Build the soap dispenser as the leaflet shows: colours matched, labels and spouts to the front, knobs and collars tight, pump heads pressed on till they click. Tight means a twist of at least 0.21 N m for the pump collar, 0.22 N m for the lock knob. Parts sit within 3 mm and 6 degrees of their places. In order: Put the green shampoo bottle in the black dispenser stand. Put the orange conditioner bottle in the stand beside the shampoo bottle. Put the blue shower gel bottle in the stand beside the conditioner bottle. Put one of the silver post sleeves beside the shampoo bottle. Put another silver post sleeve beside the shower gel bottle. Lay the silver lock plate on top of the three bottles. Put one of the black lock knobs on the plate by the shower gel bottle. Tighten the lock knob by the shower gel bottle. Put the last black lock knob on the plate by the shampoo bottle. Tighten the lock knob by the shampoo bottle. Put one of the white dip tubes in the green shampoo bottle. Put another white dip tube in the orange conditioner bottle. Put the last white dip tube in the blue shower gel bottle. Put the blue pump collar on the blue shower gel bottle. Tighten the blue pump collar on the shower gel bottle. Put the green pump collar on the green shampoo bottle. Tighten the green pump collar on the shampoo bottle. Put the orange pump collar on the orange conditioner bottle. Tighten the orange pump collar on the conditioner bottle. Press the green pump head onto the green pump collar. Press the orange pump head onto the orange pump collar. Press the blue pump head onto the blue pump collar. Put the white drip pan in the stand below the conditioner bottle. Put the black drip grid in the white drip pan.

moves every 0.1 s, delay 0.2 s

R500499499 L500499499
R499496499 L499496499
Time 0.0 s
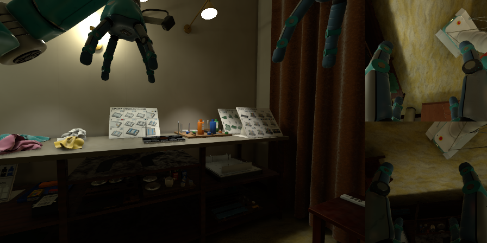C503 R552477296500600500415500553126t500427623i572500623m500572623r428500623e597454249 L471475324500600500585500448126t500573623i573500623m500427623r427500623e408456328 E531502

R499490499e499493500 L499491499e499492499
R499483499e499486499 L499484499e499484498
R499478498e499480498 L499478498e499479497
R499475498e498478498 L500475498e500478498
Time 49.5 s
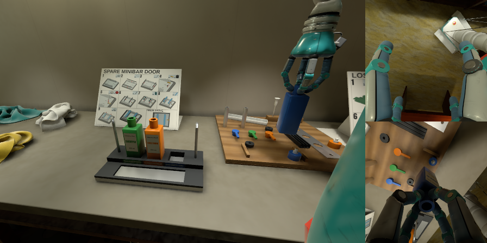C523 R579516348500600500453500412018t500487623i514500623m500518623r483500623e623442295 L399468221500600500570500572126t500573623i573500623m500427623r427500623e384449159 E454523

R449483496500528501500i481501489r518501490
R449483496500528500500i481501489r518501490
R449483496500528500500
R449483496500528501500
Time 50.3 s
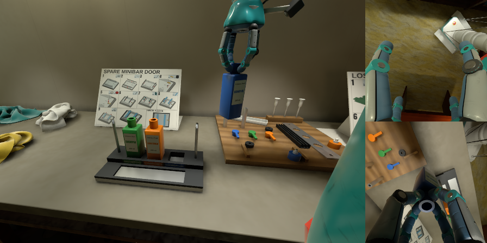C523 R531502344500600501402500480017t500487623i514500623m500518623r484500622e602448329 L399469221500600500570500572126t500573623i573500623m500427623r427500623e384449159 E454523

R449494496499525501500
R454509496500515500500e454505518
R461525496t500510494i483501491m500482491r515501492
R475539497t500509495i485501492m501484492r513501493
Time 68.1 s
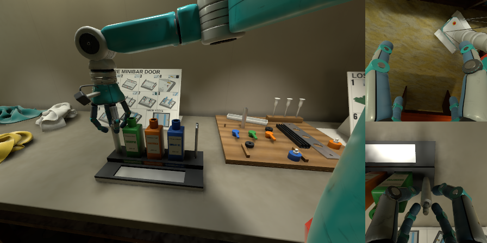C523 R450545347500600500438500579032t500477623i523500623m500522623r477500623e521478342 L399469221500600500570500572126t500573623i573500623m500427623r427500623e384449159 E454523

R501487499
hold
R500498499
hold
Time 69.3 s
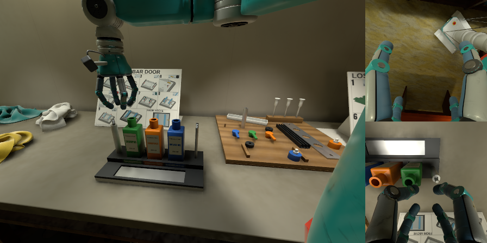C523 R459526351500600500438500579036t500475623i524500623m500524623r476500623e531467346 L399469221500600500570500572126t500573623i573500623m500427623r427500623e384449159 E454523

R554497523
R554501523
R554503523e546494497
R554505523e544493494
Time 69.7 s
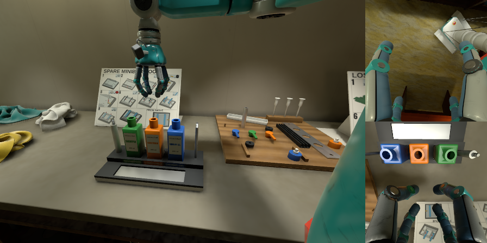C523 R479522360500600500438500579036t500475623i524500623m500524623r476500623e553464349 L399468221500600500570500572126t500573623i573500623m500427623r427500623e384449159 E454523

R554507523
R554509523
R553508523
R553508523
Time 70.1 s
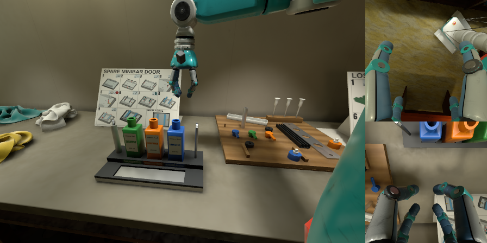C523 R505525371500600500438500579036t500475623i524500623m500524623r476500623e573462347 L399469221500600500570500572126t500573623i573500623m500427623r427500623e384449159 E454523

R553509523
R553509523
R553509523
R553509523
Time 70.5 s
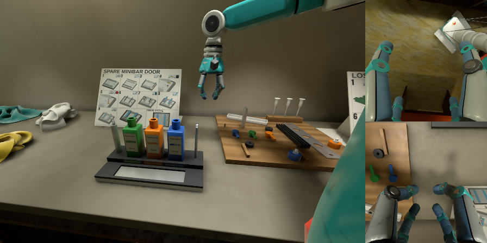C523 R528530382500600500438500579036t500475623i524500623m500524623r476500623e587461342 L399469221500600500570500572126t500573623i573500623m500427623r427500623e384449159 E454523

R553508523
R552508523
R549508521
R540506517
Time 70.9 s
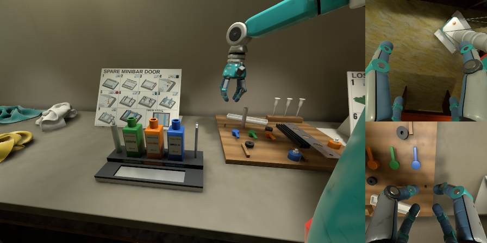C523 R552534392500600500438500579036t500475623i524500623m500524623r476500623e595460338 L399469221500600500570500572126t500573623i573500623m500427623r427500623e384449159 E454523

R528504512
R514502506
R505499501
R501498499
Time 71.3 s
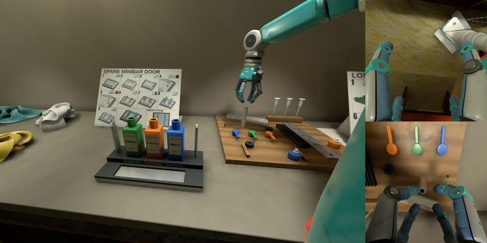C523 R569537400500600500438500579036t500475623i524500623m500524623r476500623e597462337 L399469221500600500570500572126t500573623i573500623m500427623r427500623e384449159 E454523

hold
hold
hold
R500507500
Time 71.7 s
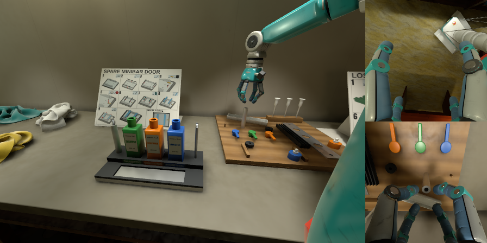C523 R570538400500600500438500579036t500475623i524500623m500524623r476500623e597462337 L399469221500600500570500572126t500573623i573500623m500427623r427500623e384449159 E454523

R499515500e494502504
R500519500e495506504
R500517501e497509503
R501515499e497507503
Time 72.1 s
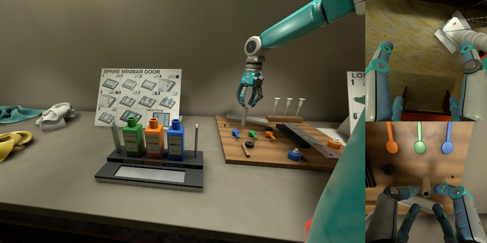C523 R570542400500600500438500579036t500475623i524500623m500524623r476500623e596462337 L399469221500600500570500572126t500573623i573500623m500427623r427500623e384449159 E454523

R500509499
R499504500
R500501500
hold
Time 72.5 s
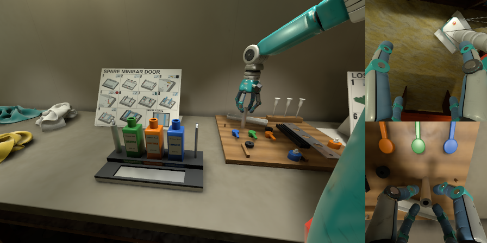C523 R570548400500600500438500579036t500475623i524500623m500524623r476500623e595465339 L399469221500600500570500572126t500573623i573500623m500427623r427500623e384449159 E454523

R501498499
Rt500505500i496500500m500495500r505500500
Rt500506500i495500500r506500500
Rt500506500i495500500m500494500r506500500
Rt500506500i495500500m500494500r506500500
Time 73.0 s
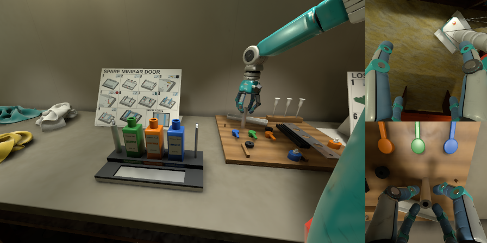C523 R570549400500600500438500579032t500478624i523500623m500523623r477500624e594466339 L399469221500600500570500572126t500573623i573500623m500427623r427500623e384449159 E454523

Rt500506500i495500500m500494500r506500500
Rt500506500i495500500m500494500r506500500
Rt500506500i494500500m500494500r506500500
Rt500501499i494500499m500499499r507500499
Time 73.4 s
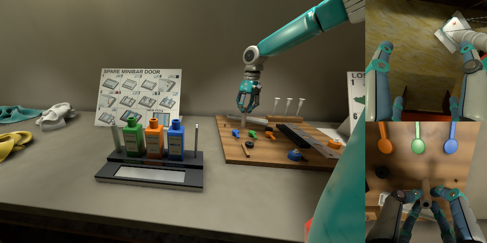C523 R570549400500600500438500579018t500485624i517500623m500516624r484500624e594466339 L399469221500600500570500572126t500573623i573500623m500427623r427500623e384449159 E454523

Rt500500499i496500500m500499499r501500499
Rt500507497i493500497m500490496r509500496
Rt500511495i487500493m500484493r514500492
Rt500514493i483500489m500480489r519500488
Rt500511495i486500492m500483491r516500491
